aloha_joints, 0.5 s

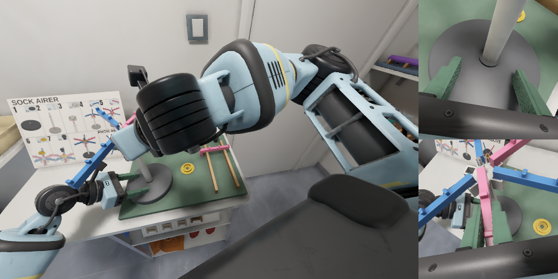R joints 128 25 -84 129 -124 82 82, 460 8 308, 71 34 -62, 43 -90 -1, 11. L joints 55 30 -34 101 -105 64 -38, 529 78 60, 24 -78 -58, -96 -29 0, 70. Torso joints 430. Base. Head -26 43. Camera 176 -36 526, 66 -32 -68, -43 -90 0
[0.955, 0.521, -0.590, 1.762, -1.832, 1.119, -0.671, 0.64, 2.231, 0.444, -1.470, 2.246, -2.164, 1.423, 1.438, 0.10, 0.430, 0.000, 0.000, 0.000, -0.446, 0.746]

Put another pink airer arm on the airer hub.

[0.955, 0.520, -0.590, 1.763, -1.833, 1.119, -0.670, 0.64, 2.210, 0.445, -1.485, 2.257, -2.192, 1.422, 1.448, 0.00, 0.430, 0.000, 0.000, 0.000, -0.446, 0.746]
